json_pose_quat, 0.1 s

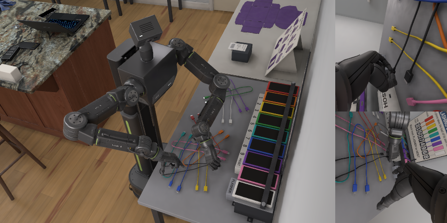R 405 -342 138, 28 -19 -94, 58 82 1, 61, tips 13 -11 103, 13 89 104, 5 37 62, -9 34 56, -18 33 50. L 533 -156 29, 55 23 -80, -39 92 0, 3, tips 14 -28 91, 15 -49 92, 5 -38 52, -8 -35 48, -18 -34 43. Base. Camera 984 -962 1370, -47 52 -71, 81 57 -11
{"right": {"position": [0.405, -0.342, 0.138], "rotation": [0.166, 0.299, 0.938, -0.050], "gripper": 0.061, "thumb": [0.013, -0.011, 0.103], "index": [0.013, 0.089, 0.104], "middle": [0.005, 0.037, 0.062], "ring": [-0.009, 0.034, 0.056], "little": [-0.018, 0.033, 0.050]}, "left": {"position": [0.533, -0.156, 0.029], "rotation": [0.307, -0.191, 0.930, 0.061], "gripper": 0.003, "thumb": [0.014, -0.028, 0.091], "index": [0.015, -0.049, 0.092], "middle": [0.005, -0.038, 0.052], "ring": [-0.008, -0.035, 0.048], "little": [-0.018, -0.034, 0.043]}, "base": [0.000, 0.000, 0.000]}

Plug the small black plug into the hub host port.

{"right": {"position": [0.405, -0.341, 0.138], "rotation": [0.166, 0.299, 0.938, -0.051], "thumb": [0.013, -0.010, 0.103], "index": [0.014, 0.089, 0.104], "little": [-0.018, 0.033, 0.051]}, "left": {"position": [0.537, -0.138, 0.038], "rotation": [0.327, -0.126, 0.936, 0.042], "gripper": 0.000, "thumb": [0.017, -0.045, 0.080], "index": [0.020, -0.031, 0.079], "middle": [0.005, -0.039, 0.051], "ring": [-0.008, -0.035, 0.047], "little": [-0.018, -0.035, 0.042]}}
